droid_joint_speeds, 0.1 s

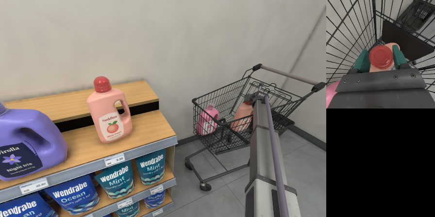R joints 16 234 234 13 -35 165, 1034 -260 786, 82 -11 -56, -13 -99 0, 56. Torso joints 418. Base. Camera 41 189 1316, 80 17 -57, 21 -98 0

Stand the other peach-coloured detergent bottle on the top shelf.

[0.00, 0.000, 0.000, 0.00, 0.00, 0.00, 0.51, 0.009, 0.000, 0.000, 0.00]
